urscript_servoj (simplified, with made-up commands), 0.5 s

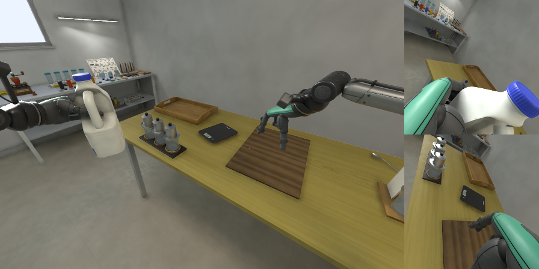R joints 113 58 -99 95 86 -58 20, 600 -231 415, 1 0 -100, 94 34 0, 91, tips 15 -7 124, 24 98 127, 6 100 125, -10 40 66, -21 39 59. L joints 56 79 -40 100 90 -26 77, 630 334 511, 50 -81 -29, -84 -54 8, 61, tips 5 -5 123, 20 -80 126, 4 -82 126, -12 -85 121, -27 -89 109. Torso joints 231. Base. Head 0 24. Camera 158 1 703, 85 0 -53, 0 -100 0
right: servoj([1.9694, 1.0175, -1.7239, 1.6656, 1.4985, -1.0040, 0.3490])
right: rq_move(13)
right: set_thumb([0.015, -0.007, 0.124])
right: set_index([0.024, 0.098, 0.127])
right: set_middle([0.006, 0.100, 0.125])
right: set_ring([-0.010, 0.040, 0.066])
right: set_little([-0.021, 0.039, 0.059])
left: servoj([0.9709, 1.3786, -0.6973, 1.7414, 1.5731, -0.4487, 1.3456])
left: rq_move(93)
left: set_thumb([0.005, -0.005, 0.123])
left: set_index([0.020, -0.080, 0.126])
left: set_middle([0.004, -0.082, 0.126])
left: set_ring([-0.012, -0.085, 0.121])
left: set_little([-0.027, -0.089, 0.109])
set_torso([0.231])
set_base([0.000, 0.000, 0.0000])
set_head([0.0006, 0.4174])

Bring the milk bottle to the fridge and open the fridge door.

right: servoj([1.9686, 1.0216, -1.7243, 1.6682, 1.4980, -1.0022, 0.3477])
right: rq_move(12)
right: set_index([0.024, 0.103, 0.125])
left: servoj([0.9781, 1.3796, -0.6949, 1.7444, 1.5699, -0.4669, 1.3563])
left: rq_move(133)
left: set_thumb([0.014, -0.050, 0.115])
left: set_index([0.020, -0.055, 0.120])
left: set_middle([0.005, -0.065, 0.121])
left: set_ring([-0.012, -0.081, 0.120])
left: set_little([-0.026, -0.086, 0.109])
set_base([-0.045, -0.008, 0.2658])
